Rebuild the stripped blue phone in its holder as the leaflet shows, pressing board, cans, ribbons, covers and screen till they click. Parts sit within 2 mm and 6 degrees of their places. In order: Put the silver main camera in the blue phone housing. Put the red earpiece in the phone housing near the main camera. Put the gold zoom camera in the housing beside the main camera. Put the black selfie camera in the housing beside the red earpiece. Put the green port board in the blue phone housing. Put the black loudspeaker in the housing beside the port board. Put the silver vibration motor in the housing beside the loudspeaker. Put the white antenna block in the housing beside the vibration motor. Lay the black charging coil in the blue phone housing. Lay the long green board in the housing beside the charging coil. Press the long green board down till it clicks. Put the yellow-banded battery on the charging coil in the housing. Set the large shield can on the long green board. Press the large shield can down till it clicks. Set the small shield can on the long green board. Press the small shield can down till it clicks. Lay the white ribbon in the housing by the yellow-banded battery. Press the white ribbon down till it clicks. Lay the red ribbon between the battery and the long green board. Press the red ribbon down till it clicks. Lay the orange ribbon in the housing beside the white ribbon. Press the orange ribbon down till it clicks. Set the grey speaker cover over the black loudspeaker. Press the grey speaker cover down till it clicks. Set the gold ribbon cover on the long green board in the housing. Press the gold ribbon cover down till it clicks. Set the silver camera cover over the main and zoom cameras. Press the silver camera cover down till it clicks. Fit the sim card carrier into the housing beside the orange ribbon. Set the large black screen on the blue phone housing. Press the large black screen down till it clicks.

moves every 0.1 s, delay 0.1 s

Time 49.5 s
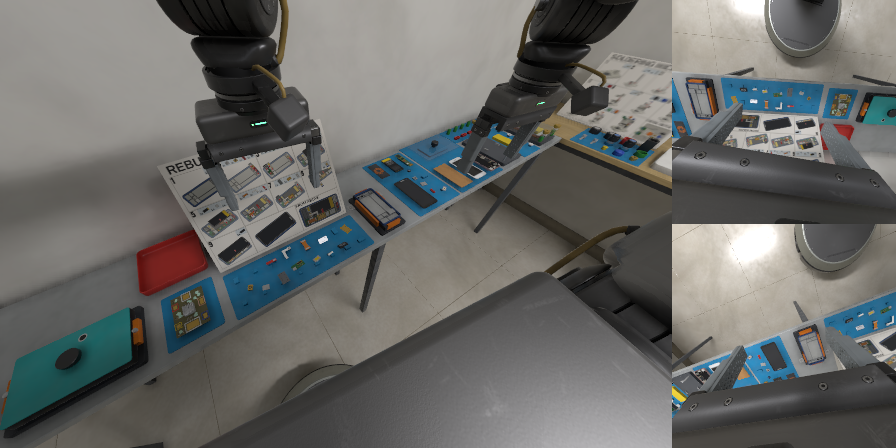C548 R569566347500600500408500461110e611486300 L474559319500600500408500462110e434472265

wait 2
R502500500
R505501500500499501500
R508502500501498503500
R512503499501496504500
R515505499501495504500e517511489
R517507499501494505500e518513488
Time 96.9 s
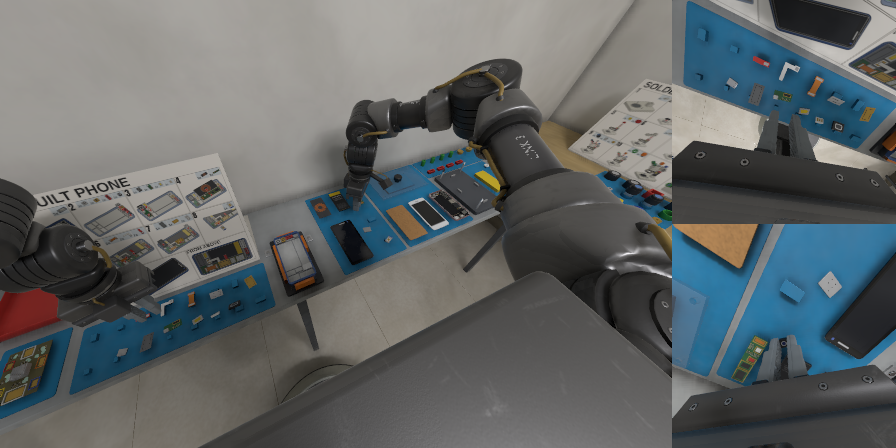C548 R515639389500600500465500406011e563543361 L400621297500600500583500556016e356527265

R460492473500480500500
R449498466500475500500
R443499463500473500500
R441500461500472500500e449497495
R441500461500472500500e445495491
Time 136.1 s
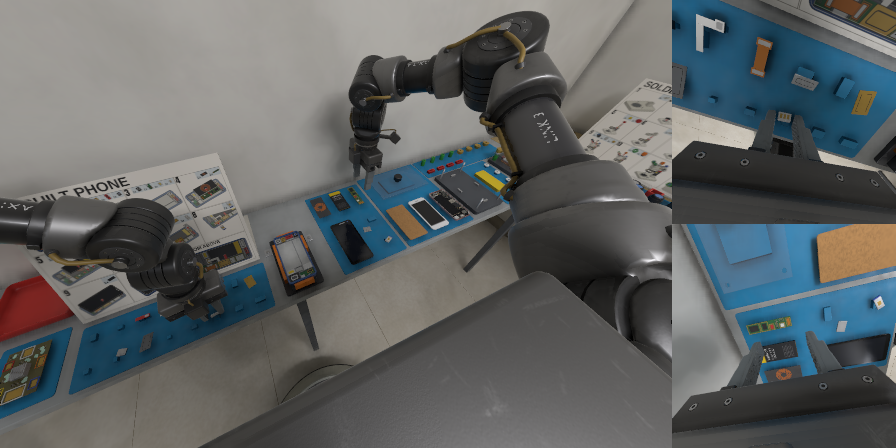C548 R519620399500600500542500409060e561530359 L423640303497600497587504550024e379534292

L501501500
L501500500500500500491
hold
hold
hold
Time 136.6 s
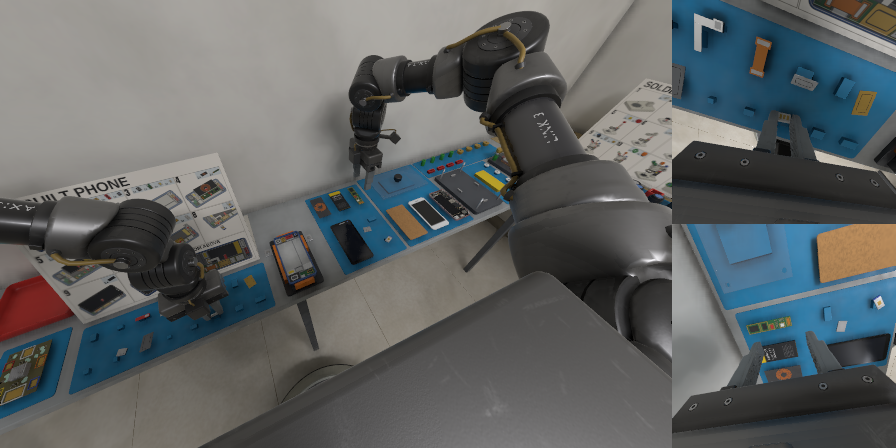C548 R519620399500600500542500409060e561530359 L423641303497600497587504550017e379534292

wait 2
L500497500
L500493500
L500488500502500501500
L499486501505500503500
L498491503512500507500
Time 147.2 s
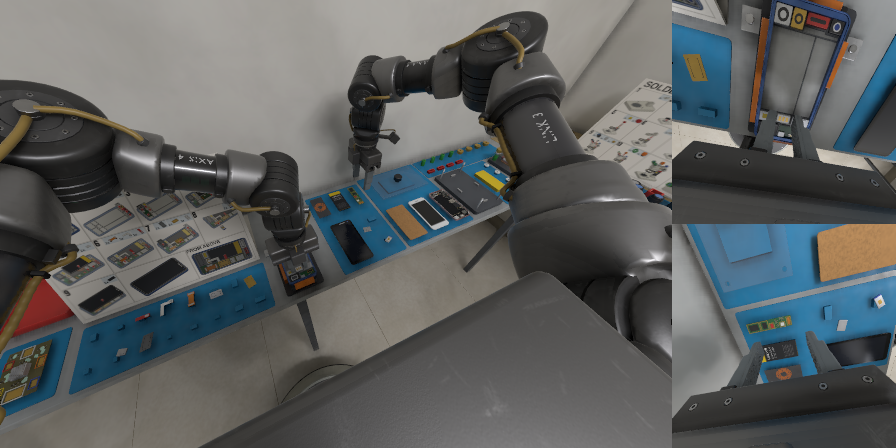C549 R516620398500600500542500409062e559530359 L472634331500600500591500541022e422534309

R463511492 L483467491e481469489
R450522489500501500500 L469465484500503500500
R446532488 L456472477499504500500
R447537488 L447483473499505500500
R454535490 L444491471500505500500
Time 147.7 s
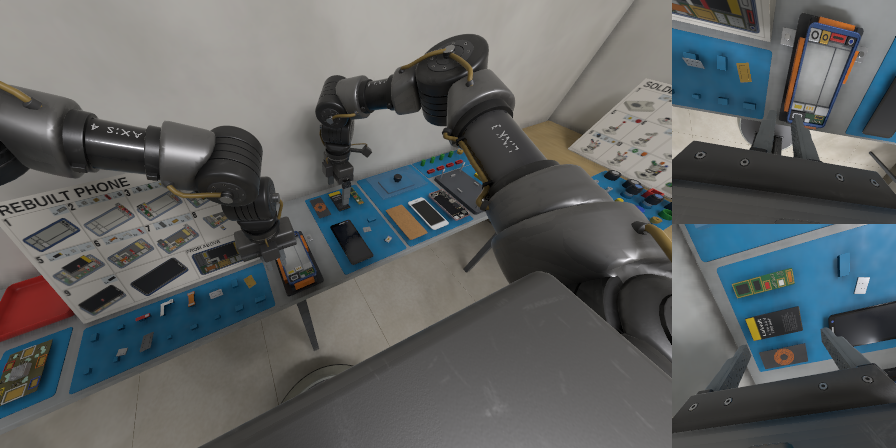C548 R494632394500600500541499409099e540539360 L456621323500600500593500537022e406521302

R467526493 L443497470500505500500
R479516495 L443499470499505500500e447494470
R491508498 L443500469499504500500e448495466
R497503499 L443500470500505500500e450497462
L443500469500505500500e450500458
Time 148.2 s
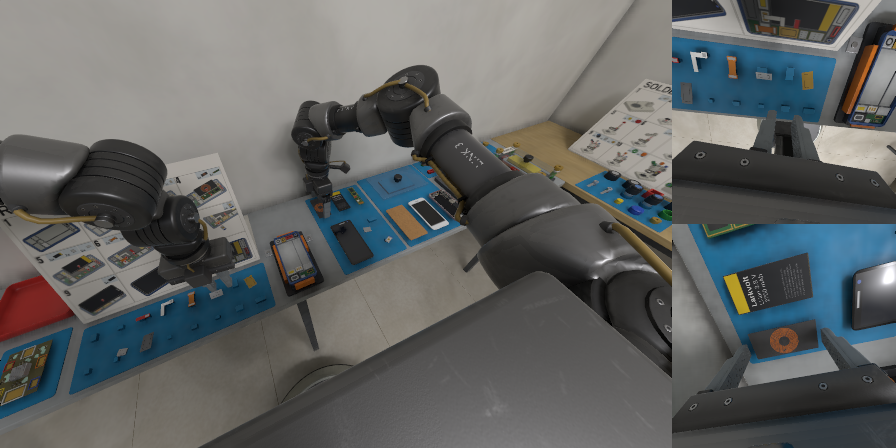C548 R484640392500600500541500409099e530546359 L430620310501600500595499530022e384519291

L442500470500505501500e451501454
L442500470499504501500e454503451
L442500470499505500500e457505446
L443500470499505500500e461504443
L444500470500505500500e463513440
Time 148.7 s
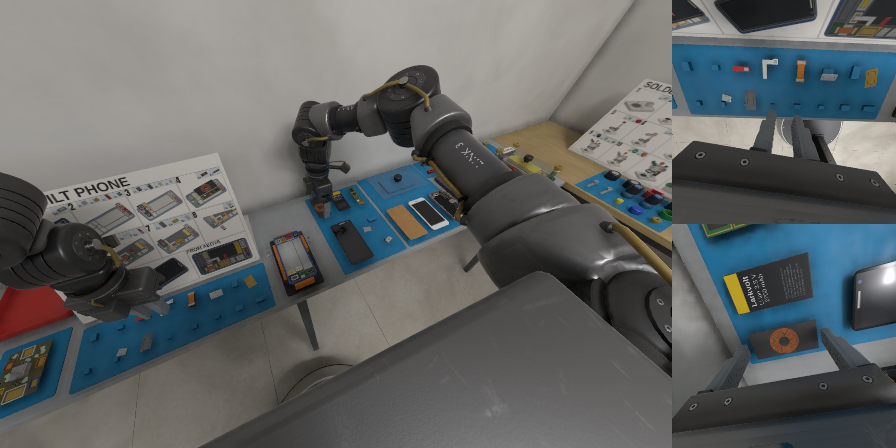C548 R484640392500600500541500409099e531546359 L399620295501600500598499521022e356521262

L447500472500504501500e467520442
L453500475500504501500
L465500481
L478500488500502501500
L490499495
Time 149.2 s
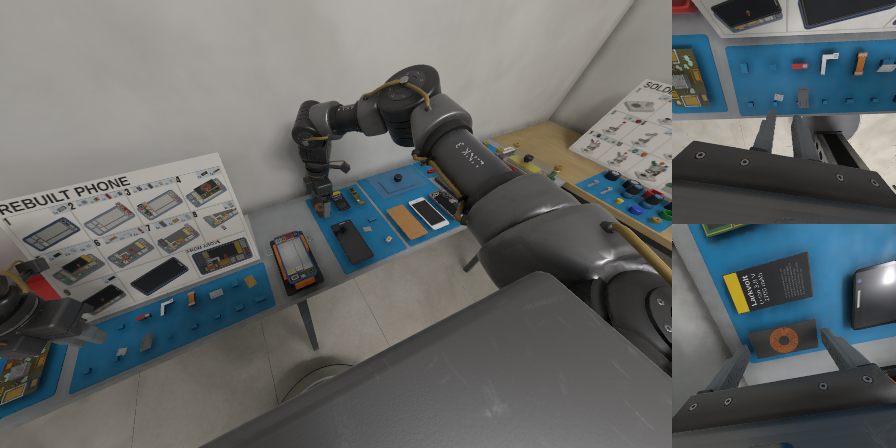C548 R484639392500600500541500409099e531546359 L379620284500600500599500515022e345527240

hold
hold
hold
hold
R500501500
R500502500
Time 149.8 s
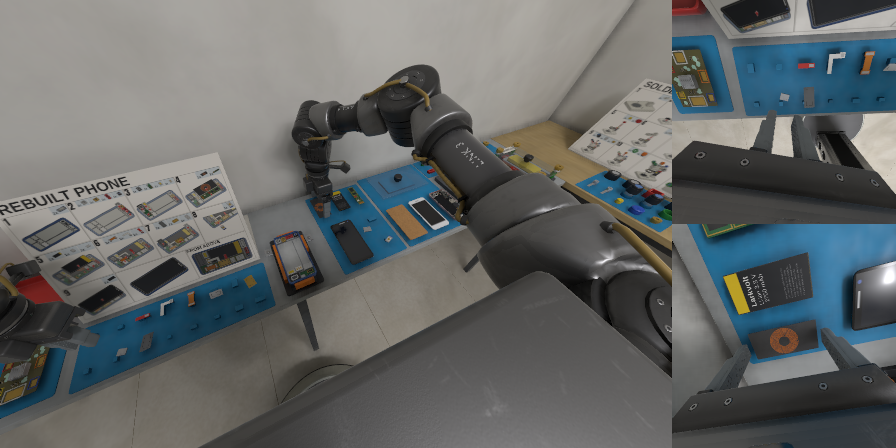C548 R484639392500600500541500409099e531546359 L378620284500600500599500515022e345527239

R500504500
R500505500
R500504500
R500502500
hold
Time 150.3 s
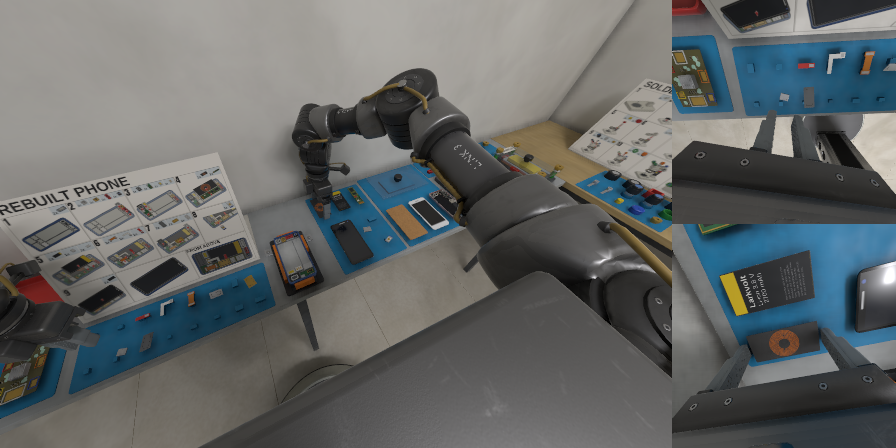C548 R484641392500600500541500409099e530547359 L378620284500600500599500515022e345527239

R500500500500500500492 L500500500
R500500500
hold
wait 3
R500495499
R499489497
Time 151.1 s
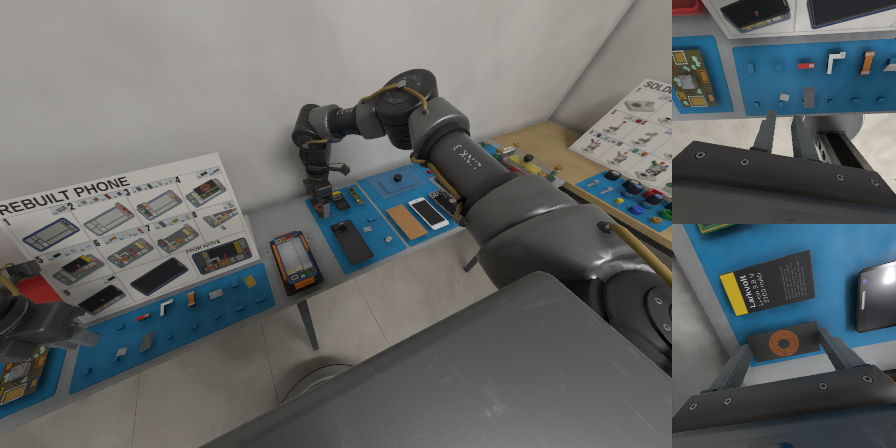C548 R484641392500600500541500409093e530547359 L378620284500600500599500515022e345528239

R496483490
R493482480e504482499
R487486466
R483493454
R479498444
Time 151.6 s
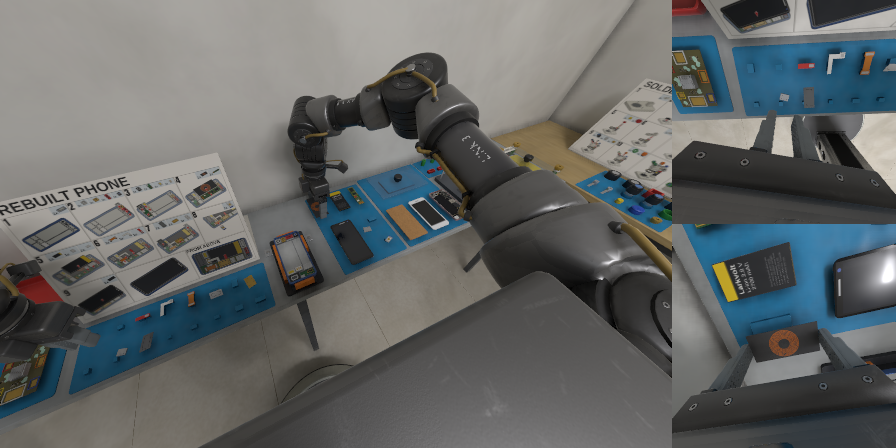C548 R480635383500600500541500409093e531541359 L378620284500600500599500515022e344528239

R478500442
R477500440
R478500441
R479500445e478500493
R482500452499499500500e478498492
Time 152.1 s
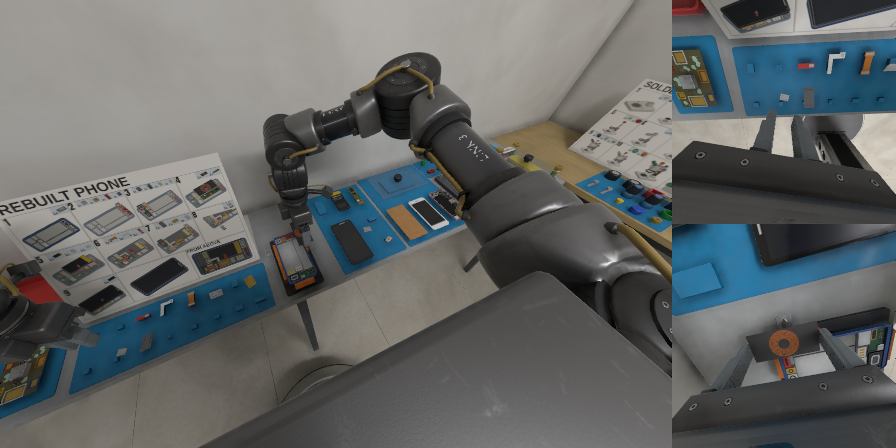C548 R470634357500600500541500409093e526541357 L378620284500600500599500515022e345528239

R487500465
R492500477
R496500490500500500500
R499500496
hold
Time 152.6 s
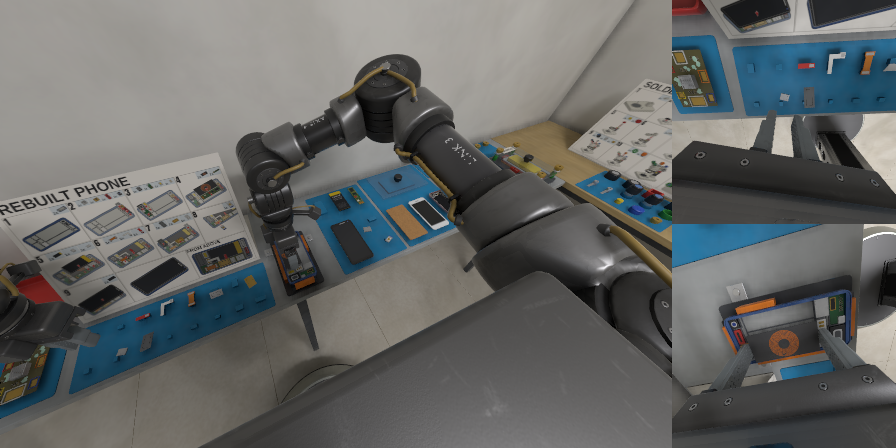C548 R464634342500600500542500409093e518541354 L378620284500600500599500515022e345528239

hold
hold
R500501501
R500501501499500501500
R500503501
R500503501
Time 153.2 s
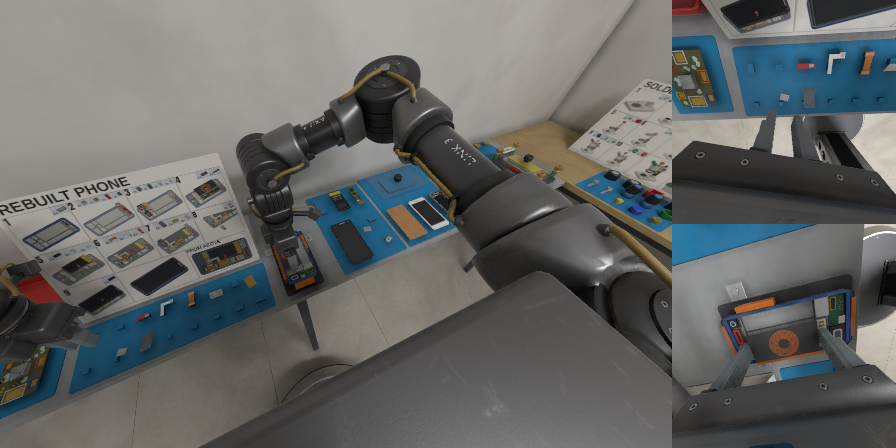C548 R464635342499600499542500409093e519541355 L378620284500600500599500515022e345528239

R500503500
R500502500
hold
hold
hold
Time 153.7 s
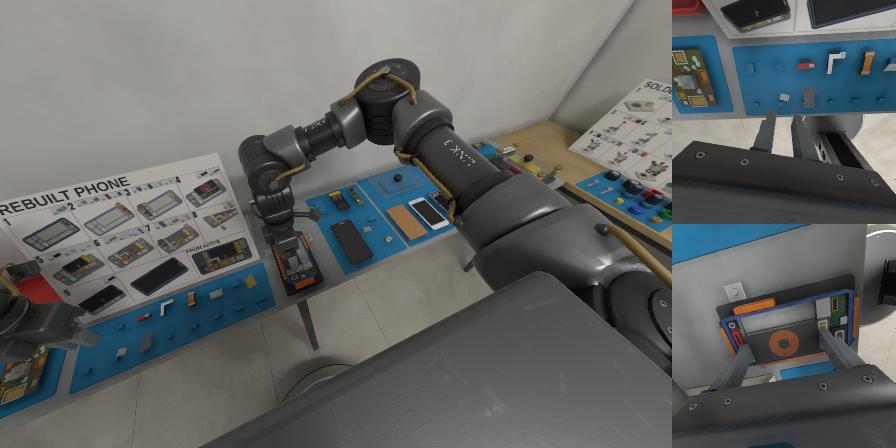C548 R464636342499600499542500409093e519542355 L378620284500600500599500515022e345528239

hold
hold
R500500500500501500505
hold
hold
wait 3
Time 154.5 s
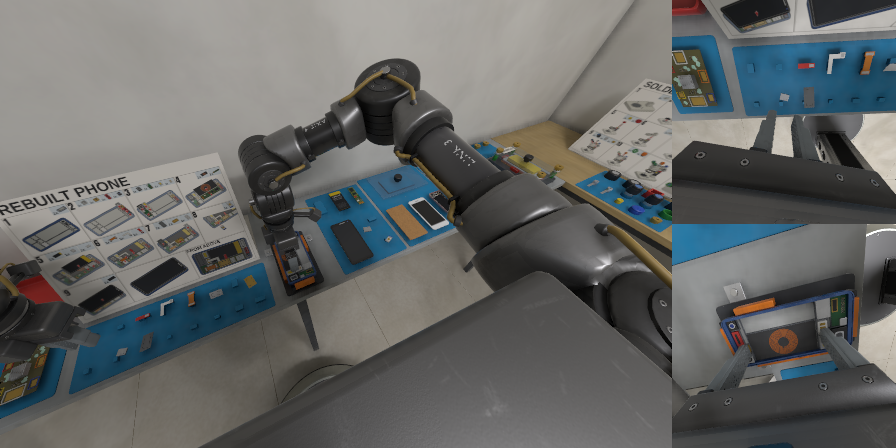C548 R464636342499600499541500409098e519542355 L378620284500600500599500515022e345528239

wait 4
R501495500
R502490502
R506489508
R513492516
R523496529
R532499541
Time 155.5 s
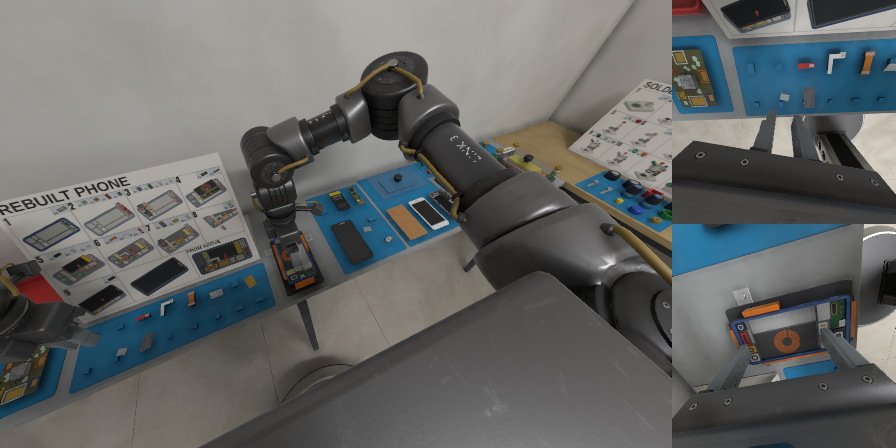C548 R467632346499600499541500409098e525539357 L378620284500600500599500515022e345528239

R537502548
R540504552e538499509
R541506552501500499500e535500507
R540507552e530501505
R539507551e528504504
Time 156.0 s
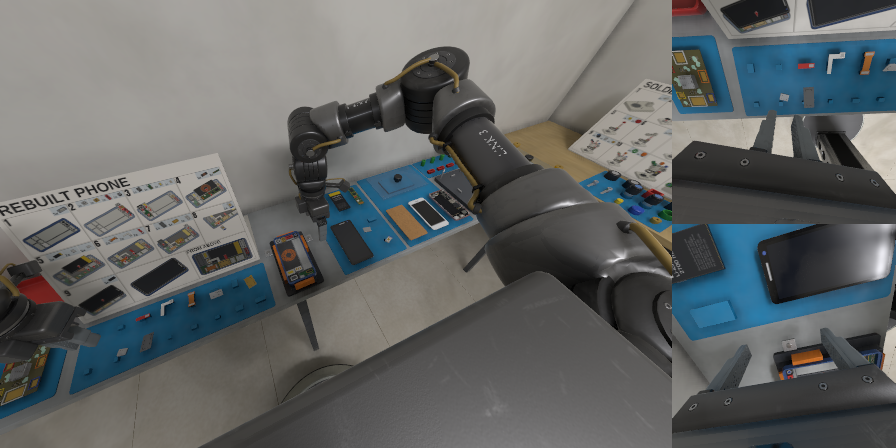C548 R486634369500600500541500409098e542540360 L378620284500600500599500515022e344528239

R540507553e525504503
R540508552e519504502
R540508551
R538507549 L500500500
R533506543
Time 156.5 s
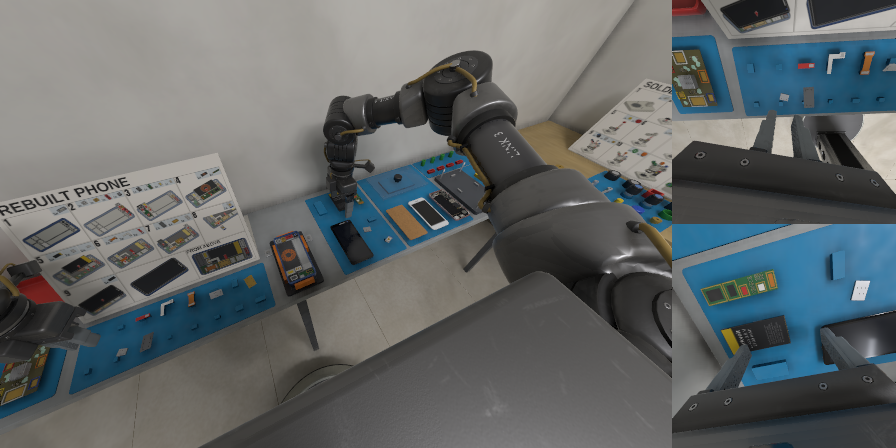C548 R504637392500600499541500409098e550542361 L378620284500600500599500515022e344528239

R524504532
R515502520
R507501509
hold
hold
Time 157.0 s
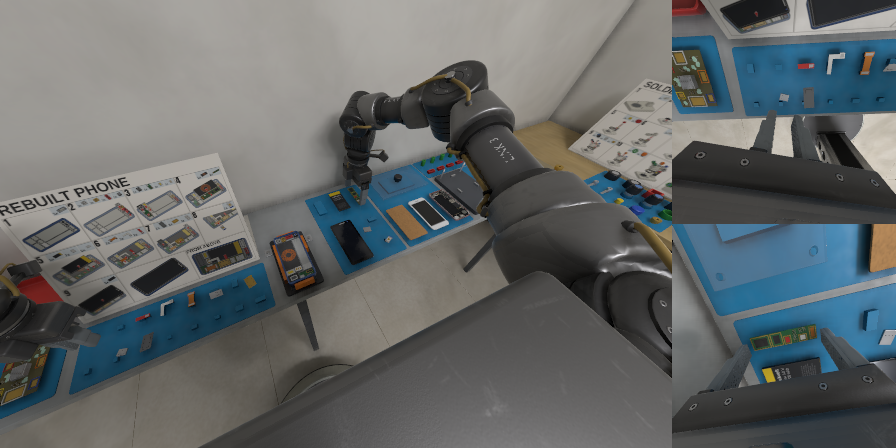C548 R515639406500600500541500409098e551545361 L378620284500600500599500515022e344528239

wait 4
R499499500
hold
hold
hold
R500502500
R500503500500499500500
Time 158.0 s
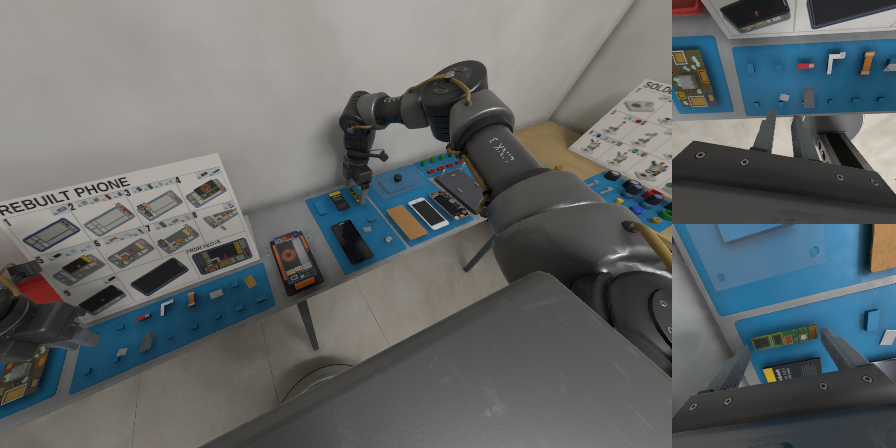C548 R515639406500600500541500409098e551545362 L378620284500600500599500515022e345528239

R500505500
R500505500
R500504500
R500503500
hold
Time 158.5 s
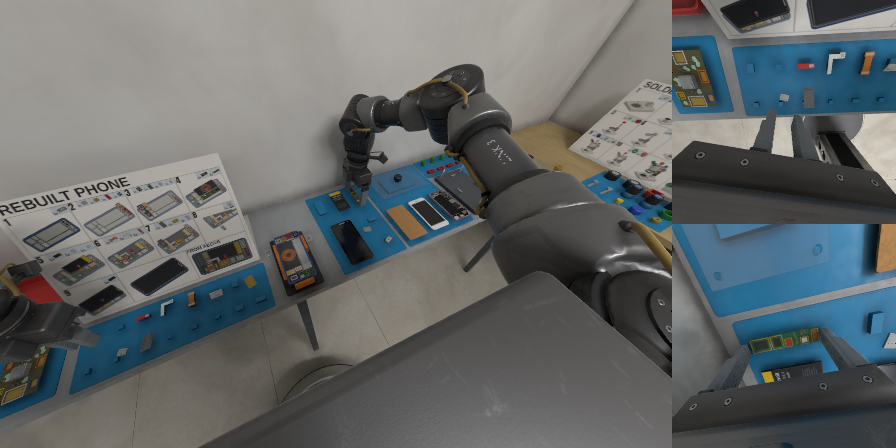C548 R515641406500600500542500409098e550546362 L378620284500600500599500515022e344528239

hold
hold
R501499500500500500493
hold
hold
hold
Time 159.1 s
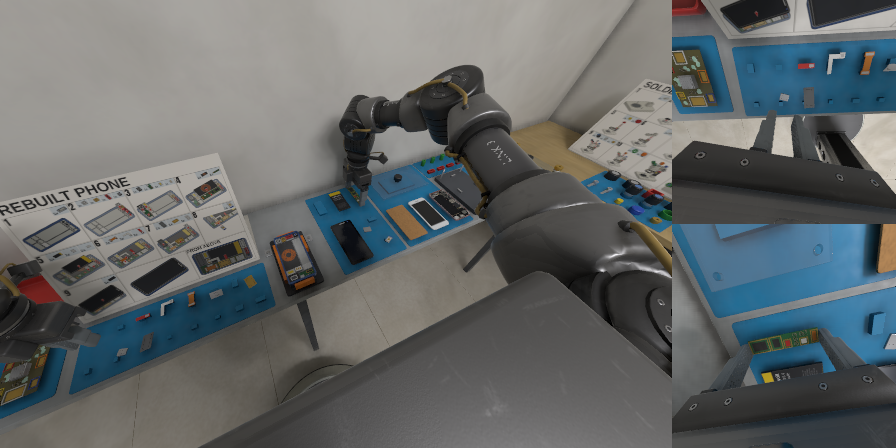C548 R515642406500600500542500409093e551546362 L378620284500600500599500515022e345528239

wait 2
R499494499
R497488496
R491483488
R484482477
R474487463
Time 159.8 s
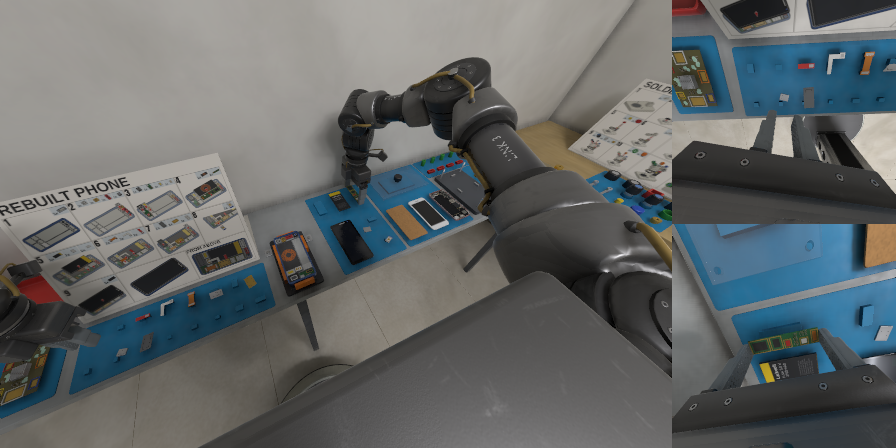C548 R512636402500600500542500409093e552542361 L378620284500600500599500515022e344528239

R467494452
R463500445
R461500443
R460500443
R460500443499501500500
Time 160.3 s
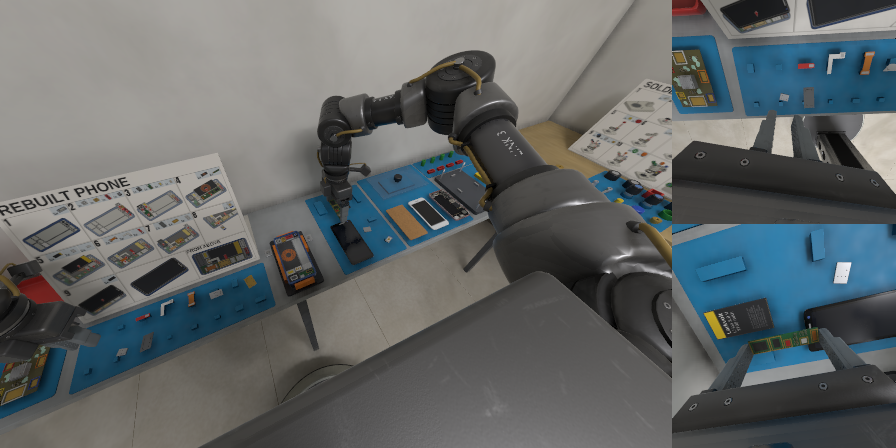C548 R496635380500600501542501409093e550541361 L378620284500600500599500515022e344528239

R461500444e467500496
R461500444e463499494
R463500448500500500500
R467500452
R476500464e470495491
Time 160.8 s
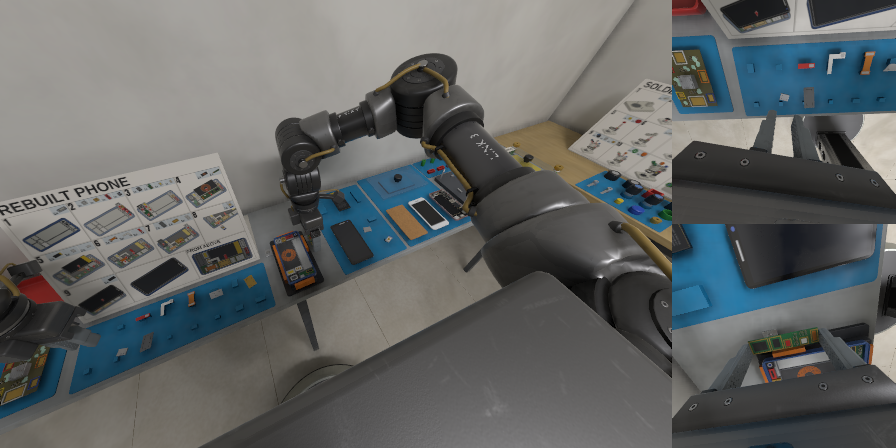C548 R475635351500600501541500409093e530542358 L378620284500600500599500515022e345528239

R485500477e478491492
R493500490e489490495
hold
R500500500
hold
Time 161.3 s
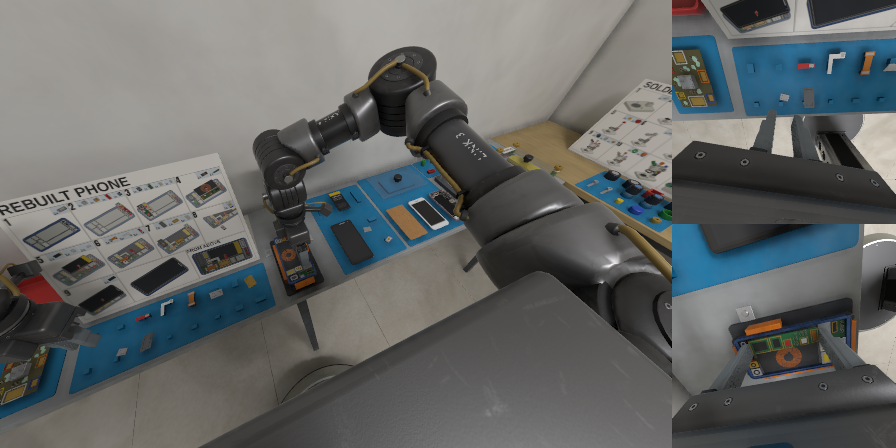C548 R471635345500600500541500409093e524539356 L378620284500600500599500515022e345528239

hold
R500500500499500501500
R500501500499500502500
R500503500
R500504499
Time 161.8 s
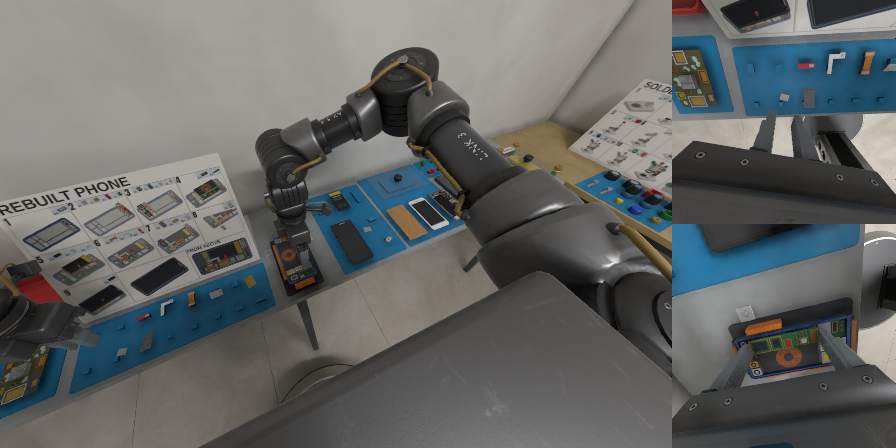C548 R471635345499600499541500409093e525539357 L378620284500600500599500515022e345528239

hold
R500502500
hold
hold
hold
hold
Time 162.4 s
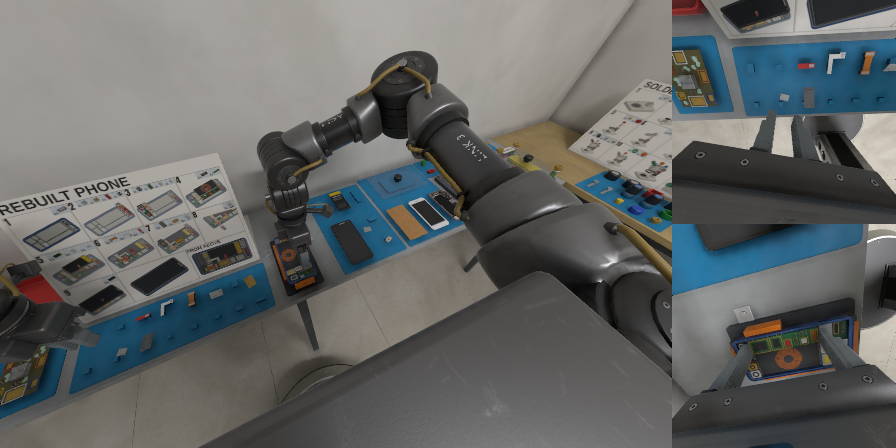C548 R471636345498600499541500409093e526540357 L378620284500600500599500515022e345528239

hold
hold
hold
R501500500
hold
hold
hold
R500500500500500500505
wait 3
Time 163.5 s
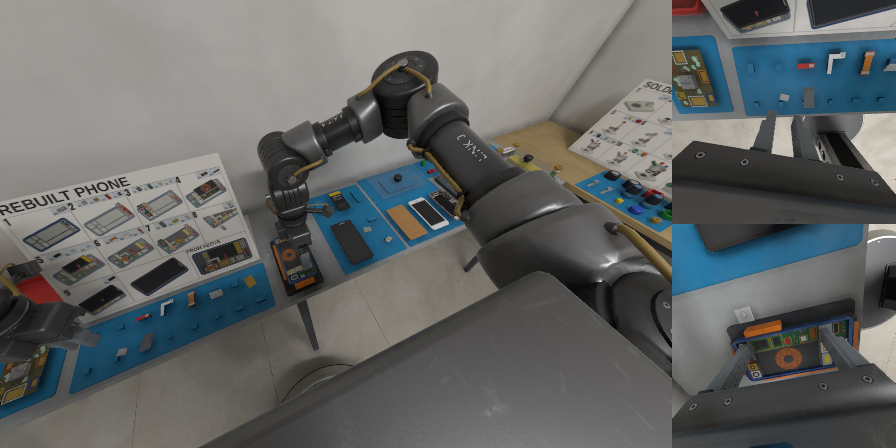C548 R471636345498600499541500409098e526540357 L378620284500600500599500515022e345528239

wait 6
R502499501500500499460
R503499501501500498460
R502499501501500498460
R501500500500500499460
R500500500500500500460
R500500500500500500473
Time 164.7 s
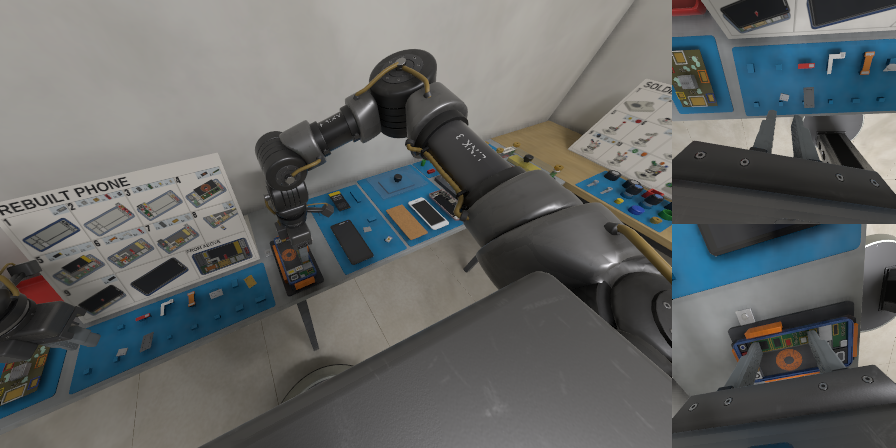C548 R472636346500600500541500409050e525540357 L378620284500600500599500515022e345528239

hold
R500500500
R500502500
R500504500
R501506500
